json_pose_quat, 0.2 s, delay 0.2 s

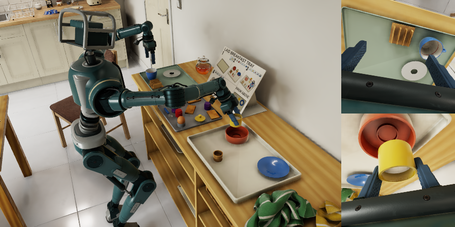R 625 -381 112, 36 -35 -87, 70 72 1, 58. L 420 332 215, 0 0 -100, -1 100 0, 110. Base. Camera -97 -1424 976, 28 79 -55, 93 -37 -6
{"right": {"position": [0.625, -0.381, 0.112], "rotation": [0.242, 0.365, 0.894, -0.094], "gripper": 0.058}, "left": {"position": [0.420, 0.332, 0.215], "rotation": [0.000, 0.006, -1.000, 0.002], "gripper": 0.110}, "base": [0.000, 0.000, 0.000]}

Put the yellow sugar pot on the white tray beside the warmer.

{"right": {"gripper": 0.052}, "base": [0.000, -0.064, -0.006]}
